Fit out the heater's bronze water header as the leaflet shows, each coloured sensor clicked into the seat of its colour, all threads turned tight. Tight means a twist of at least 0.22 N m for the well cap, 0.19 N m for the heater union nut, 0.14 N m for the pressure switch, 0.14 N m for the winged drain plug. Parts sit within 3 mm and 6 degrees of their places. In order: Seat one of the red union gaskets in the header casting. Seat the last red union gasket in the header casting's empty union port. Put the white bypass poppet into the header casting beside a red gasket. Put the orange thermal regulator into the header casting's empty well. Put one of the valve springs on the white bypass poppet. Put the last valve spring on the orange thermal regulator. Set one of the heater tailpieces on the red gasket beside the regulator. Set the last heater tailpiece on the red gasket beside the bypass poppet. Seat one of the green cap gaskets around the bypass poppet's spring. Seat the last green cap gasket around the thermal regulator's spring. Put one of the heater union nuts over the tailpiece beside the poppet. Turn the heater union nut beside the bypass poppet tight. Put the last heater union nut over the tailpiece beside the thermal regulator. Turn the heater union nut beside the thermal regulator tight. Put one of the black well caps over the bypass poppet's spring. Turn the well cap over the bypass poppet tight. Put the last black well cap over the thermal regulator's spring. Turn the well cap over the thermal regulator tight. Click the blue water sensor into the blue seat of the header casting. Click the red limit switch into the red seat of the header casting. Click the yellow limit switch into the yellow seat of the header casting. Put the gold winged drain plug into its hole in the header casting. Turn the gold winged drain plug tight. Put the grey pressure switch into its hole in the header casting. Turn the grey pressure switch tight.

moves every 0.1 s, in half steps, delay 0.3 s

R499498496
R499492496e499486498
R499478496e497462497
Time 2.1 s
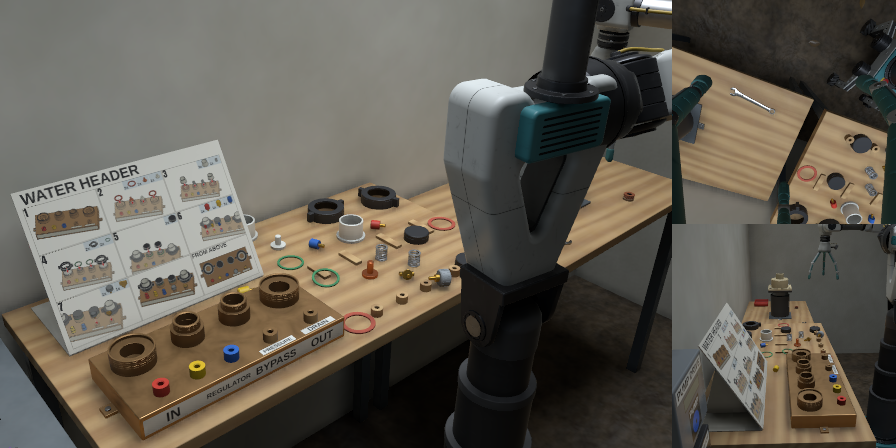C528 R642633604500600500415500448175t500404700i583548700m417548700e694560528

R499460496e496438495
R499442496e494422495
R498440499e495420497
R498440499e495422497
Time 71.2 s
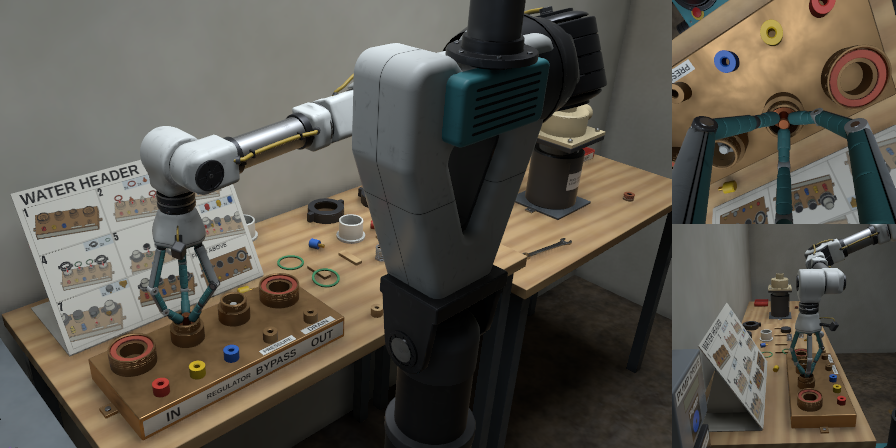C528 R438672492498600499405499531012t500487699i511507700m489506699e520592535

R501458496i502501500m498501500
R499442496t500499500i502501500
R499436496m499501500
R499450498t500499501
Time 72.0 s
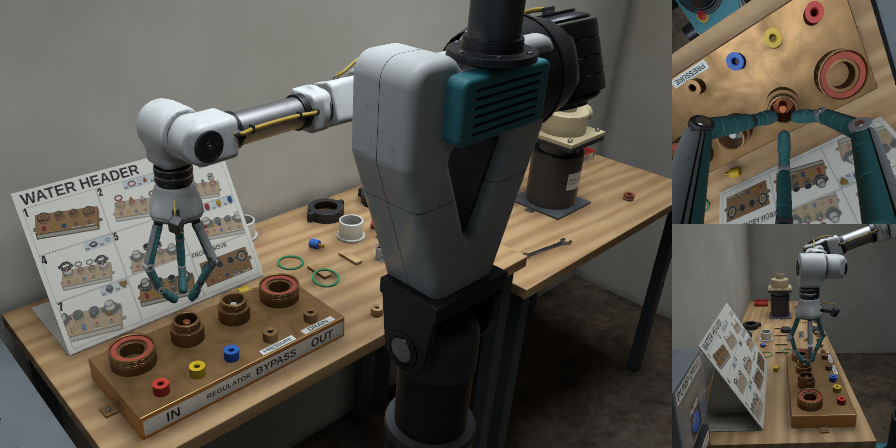C528 R438661492498600499405498531019t500484700i514508700m486508699e519587537

R499498496
R507500504500502500500t500495500i505502500m496503501
R523504516500508500500t500491500i508504500m493504501
R550510536500514500500m494504500
R576514555500522500500
R598518573502528499500e609506552
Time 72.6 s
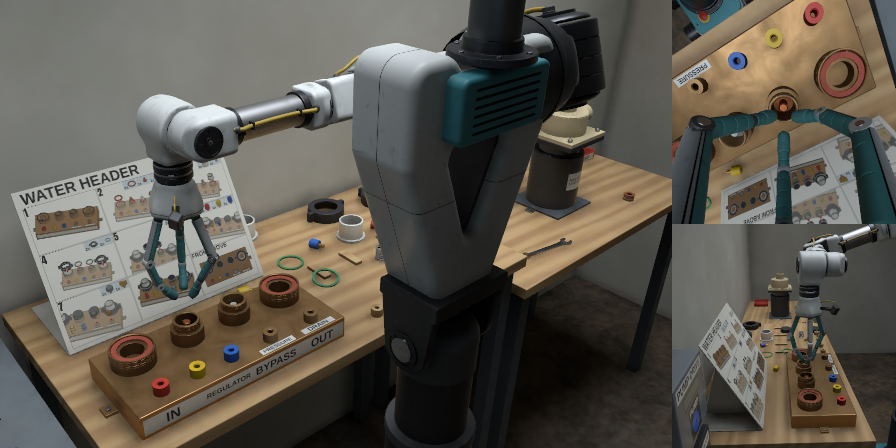C528 R438660492498600499405499531022t500483700i515509700m485509699e519586537

R615520587502532499500m499500500e630502554
R625524595499534498500e644500550
R630524598499536498500e653498541
R630526598499538498500e655494532
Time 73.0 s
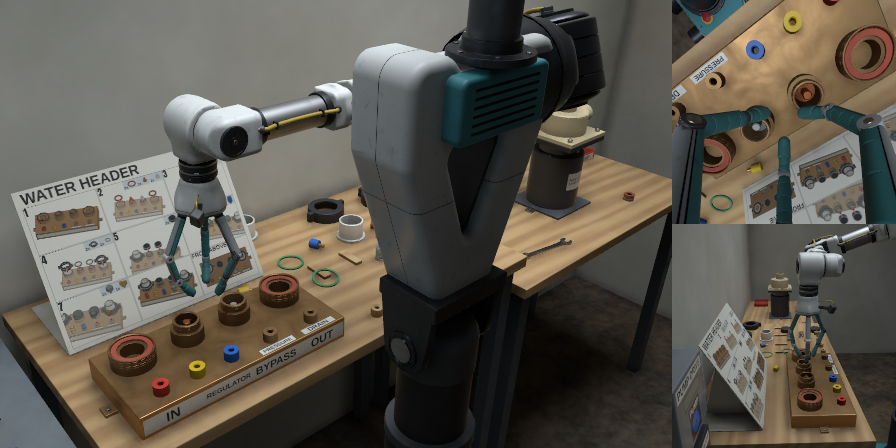C528 R451663501498600499410498543037t500475700i522512700m479512699e536588545

R630524598499538498500
R631526599501538498500
R631524599501536498500
R631524599501536498500
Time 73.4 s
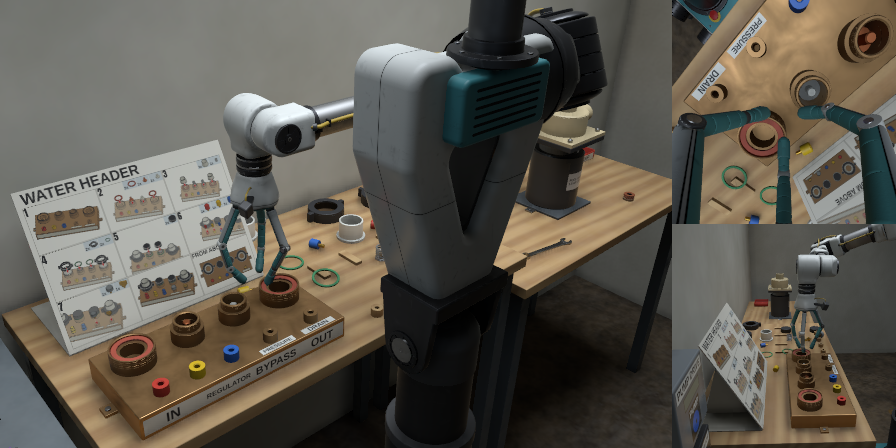C528 R472667518498600499420499560037t500475700i522512700m479512699e561587551

R631524599500536500500
R631524599500536500500e636466481
R631524599500538500500e629458477
R630524598501538498500
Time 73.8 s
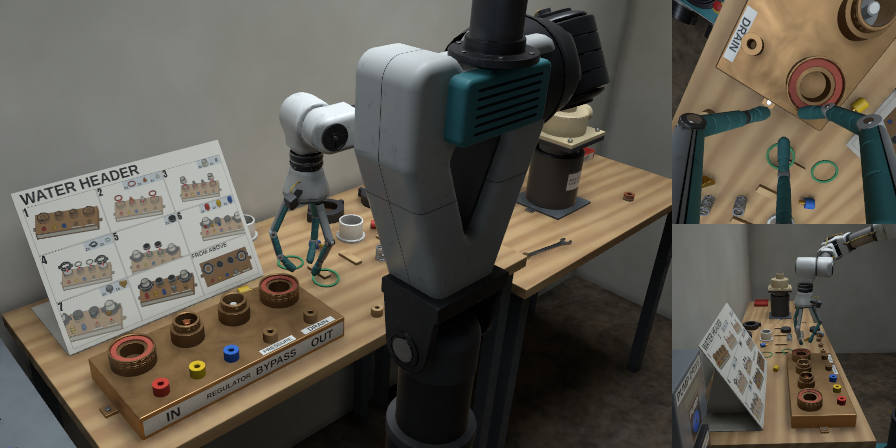C528 R493671534499600500434499576037t500475700i522512700m479512699e586585551

R631524599501538498500
R628524596501536498500
R625522595502534499500
R614520586502532499500
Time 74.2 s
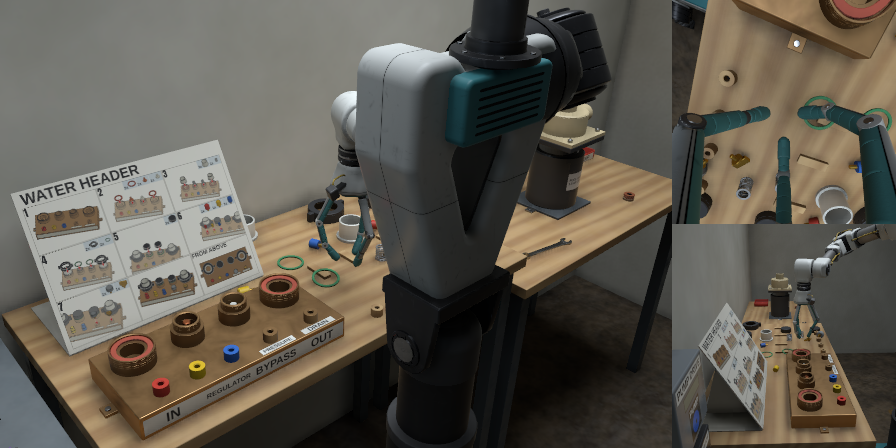C528 R514676551499600500452500588037t500475700i522512700m479512699e605578547

R601518577502528499500
R582514561500524500500
R564510548500518500500
R542506531500512500500
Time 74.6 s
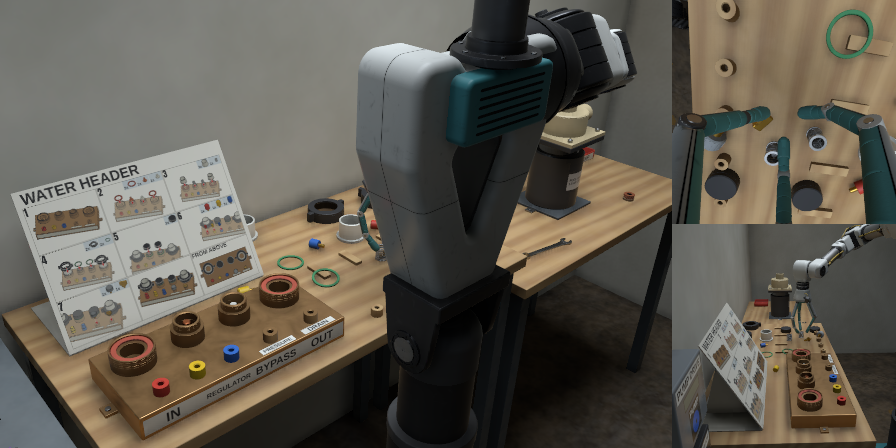C528 R534680566499600500469500595037t500475700i522512700m479512699e618573542

R523502516
hold
hold
hold
